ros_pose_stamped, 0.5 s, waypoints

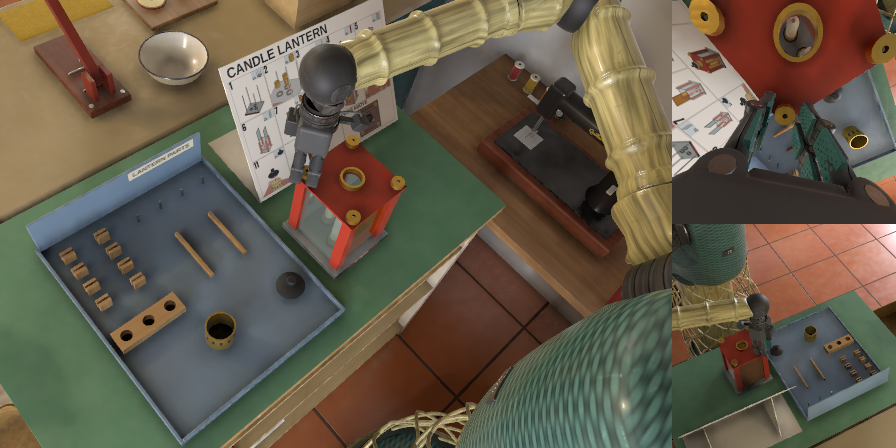R 657 -158 217, 1 1 -100, -47 88 0, 33. Base. Camera 356 394 1056, 19 -50 -85, -79 -59 17
pose: {position: {x: 0.6566, y: -0.1585, z: 0.2166}, orientation: {x: -0.242, y: 0.970, z: 0.001, w: 0.006}}
gripper: {position: 0.0333}
base: {forward: 0.0000, left: 0.0000, turn_left: 0.000}

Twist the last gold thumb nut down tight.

pose: {position: {x: 0.6566, y: -0.1581, z: 0.2161}, orientation: {x: 0.232, y: 0.973, z: 0.005, w: 0.005}}
gripper: {position: 0.0183}
